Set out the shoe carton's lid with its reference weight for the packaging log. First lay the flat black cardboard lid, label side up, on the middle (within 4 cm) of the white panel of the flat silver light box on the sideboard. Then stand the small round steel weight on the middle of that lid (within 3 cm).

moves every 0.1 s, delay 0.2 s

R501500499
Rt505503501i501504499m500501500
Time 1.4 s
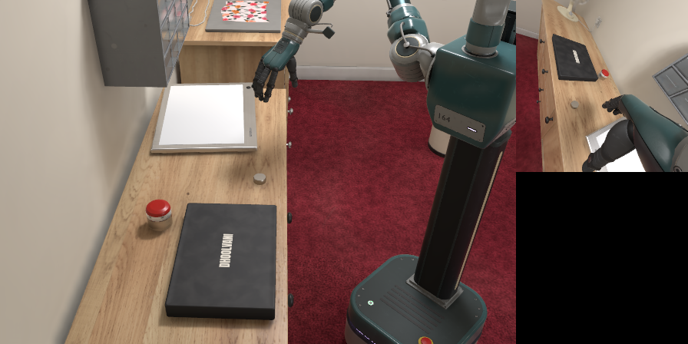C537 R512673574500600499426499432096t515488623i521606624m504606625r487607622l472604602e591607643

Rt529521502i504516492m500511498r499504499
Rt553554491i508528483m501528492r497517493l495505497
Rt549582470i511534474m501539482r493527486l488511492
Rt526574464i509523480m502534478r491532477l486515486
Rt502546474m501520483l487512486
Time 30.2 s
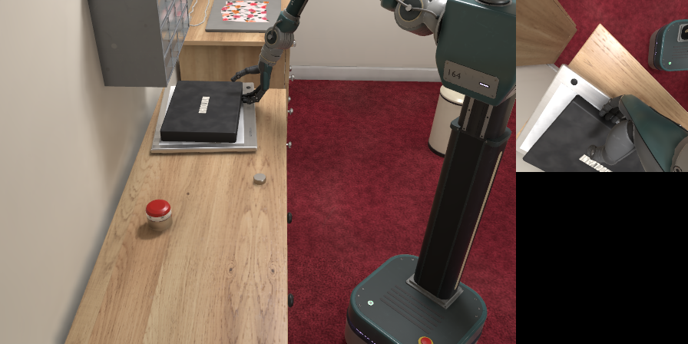C537 R481708646411546498546589501058t515510624i521583625m504583625r488584621l472586609e553593636

R501499499
hold
R501499499
R503495499498503500500
R506489498496507500500
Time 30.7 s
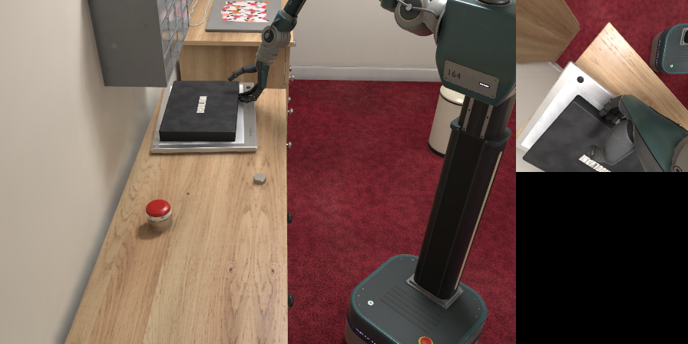C537 R480708646411546497546589503058t515510624i521583625m504583625r488584621l472586609e553593636

R510480494493514500500
R514475489490520500500
R513481474487525500500
R509491460484528501500
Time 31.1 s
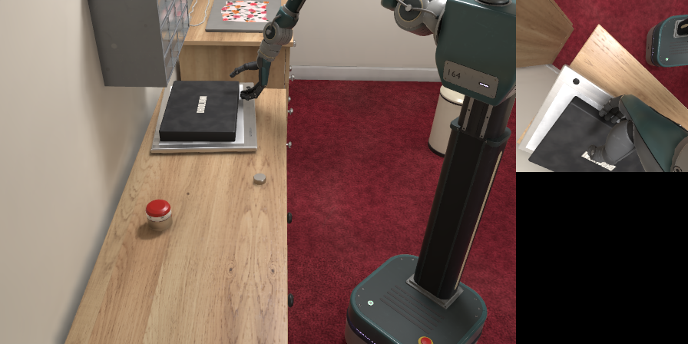C537 R483703645411546507545589489058t515510624i521583625m504583625r488584621l472586609e555585634

R507497452482530501500
R506498451482530501500
R507497452482530501500e499504502
R507497452482529501500e501511507
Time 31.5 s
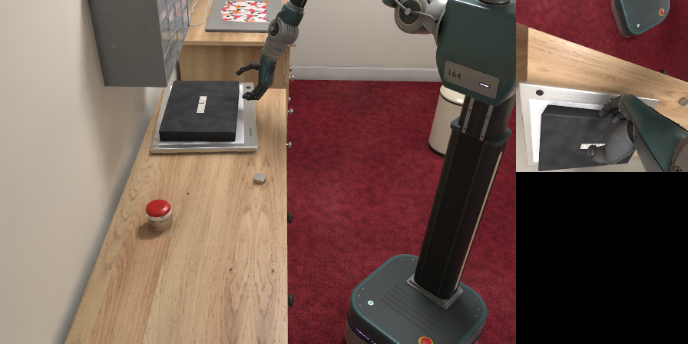C537 R487699629419549531531582451058t515510624i521583625m504583625r488584621l472586609e553581631

R506497452482529501500e501517510
R506498452482529501500e499522510
R506498451482529501500
R506499451482529501500
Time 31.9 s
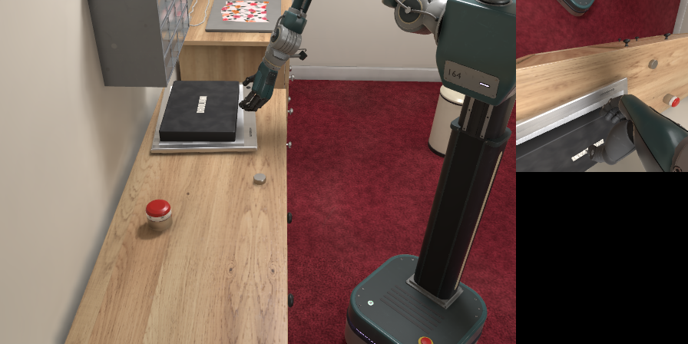C537 R489699610436559550502565424058t515510624i521583625m504583625r488584621l472586609e554587634

R505501450481529500500
R506503450480528499500
R507505449480527499500
R507506449480527499500
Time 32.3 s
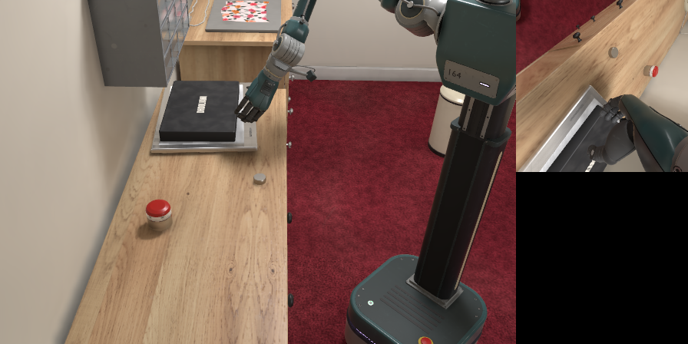C537 R492700589459574554466543416058t515510624i521583625m504583625r488584621l472586609e550599636

R507507449480527499500
R507508449480526499500
R507508450479526499500
R507508452479526499500
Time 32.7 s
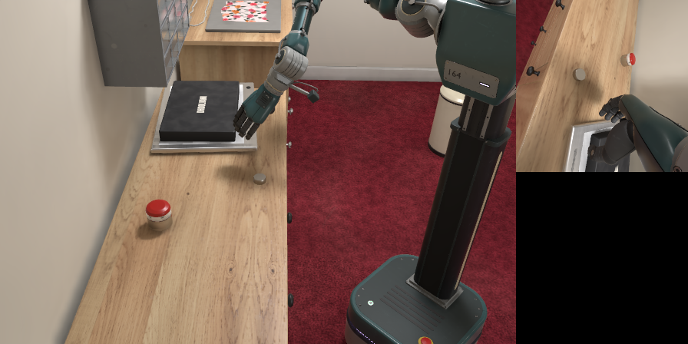C537 R496703567480589542434520427058t515510624i521583625m504583625r488584621l472586609e541613631

R507512457480526499500
R506517465481524498500
R504524479483522498500
R503528490486519498500
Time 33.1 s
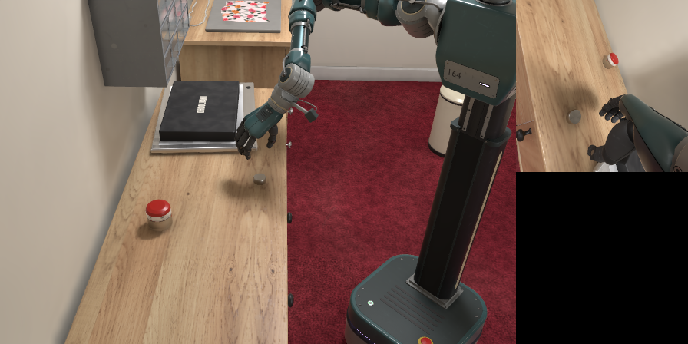C537 R498709546494598519411503454058t515510624i521583625m504583625r488584621l472586609e534626623

R502524497489513498500
R501515500493508499500
R501507501497504500500
hold
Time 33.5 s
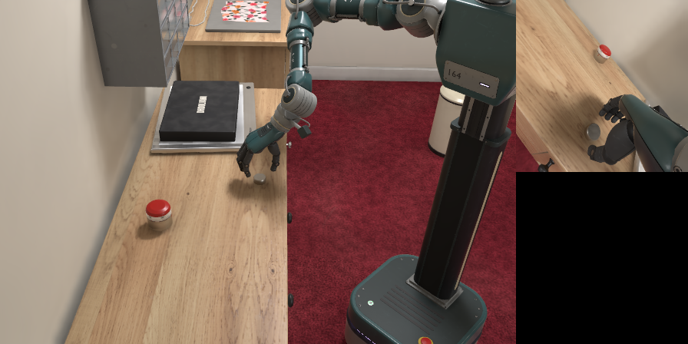C537 R499719542499600501403500476058t515510624i521583625m504583625r488584621l472586609e533631620

hold
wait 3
R501498501
hold
hold
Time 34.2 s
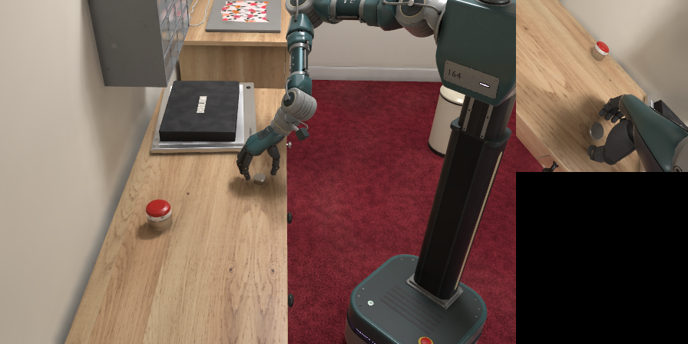C537 R499720542500600500402499478058t515510624i521583625m504583625r488584621l472586609e533632620

hold
R501500500t500505500i500495500m500495500r500495500l500495500
R500501500t500506500i500497500m500499500
R499503501t500502500m500498500r500498500l500497500
R499503501t500502500i500498500m500499500r500498500l500499500
R499504501t500510499i500494500m500496500
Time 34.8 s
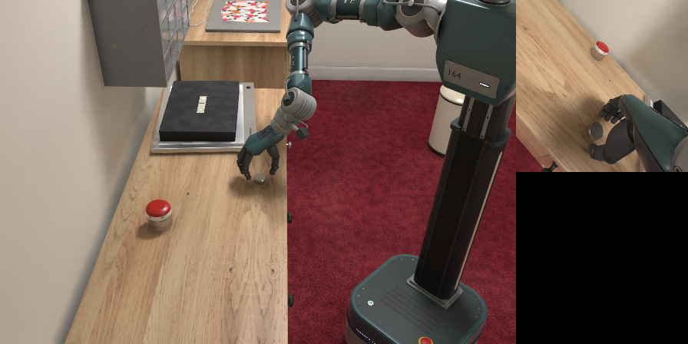C537 R499721542499600499402499478051t515515624i521580625m504581625r488580621l472582609e533632620

R501504500t500502500i500499500m500499500
R502505500t500498500m500499500
R502505500i500502500
R501506500
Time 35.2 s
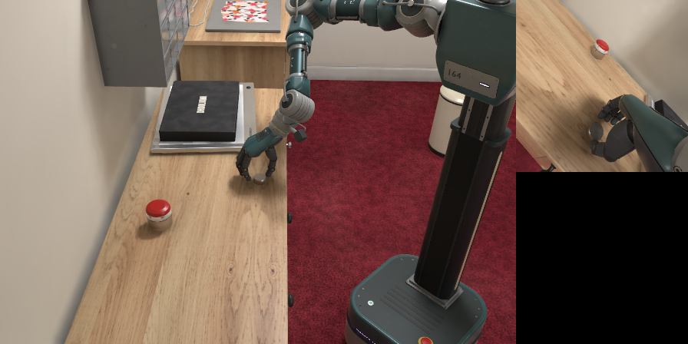C537 R498722542499600500402499478043t515519624i521577625m504579625r488579621l472581609e533633620

R501505500t500499500
R501505500
R501499500
hold
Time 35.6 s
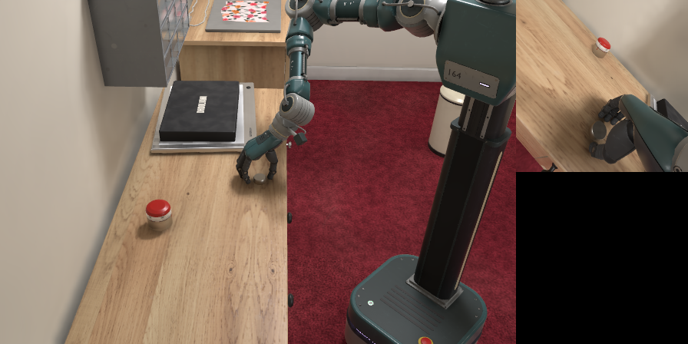C537 R498724542500600499402499478048t515515624i521578625m504578625r488579621l472581609e533634619

hold
hold
hold
hold
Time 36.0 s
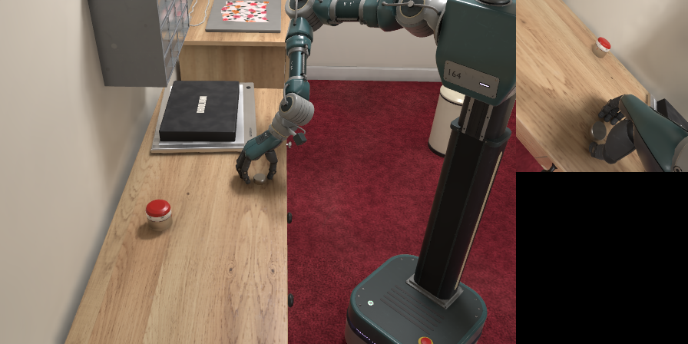C537 R498724542500600500402500478048t515515624i521578625m504578625r488579621l472581609e533634619

Rt500504500i500496500m500496500r500496500l500494500
R502498500t500508500i500492500m500492500r500492500l500491500
Rt500512500i500488500m500488500r500488500l500487500
Rt500511500i500488500m500488500r500488500l500489500
Rt500498500i500494500m500495500r500495500l500495500
